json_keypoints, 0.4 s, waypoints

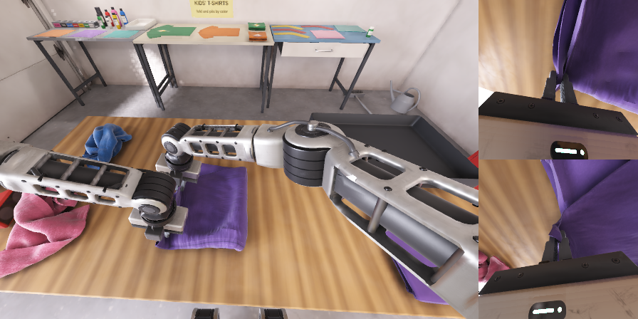R 434 189 37, 2 24 -97, -8 -97 -24, 5. L 292 200 36, 2 24 -97, -8 -97 -24, 10. Base. Head 0 48. Camera 119 0 517, 67 0 -74, 0 -100 0
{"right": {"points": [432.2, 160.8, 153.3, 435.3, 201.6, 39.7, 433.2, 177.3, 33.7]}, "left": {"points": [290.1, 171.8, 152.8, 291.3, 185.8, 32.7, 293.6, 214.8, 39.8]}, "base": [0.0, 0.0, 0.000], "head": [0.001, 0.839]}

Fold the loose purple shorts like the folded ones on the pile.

{"right": {"points": [432.8, 161.1, 154.0, 436.1, 210.1, 42.5, 432.9, 169.3, 32.5]}, "left": {"points": [290.3, 170.9, 153.4, 291.1, 180.0, 31.9, 294.2, 220.6, 42.3]}, "base": [-0.1, 0.0, 0.000]}
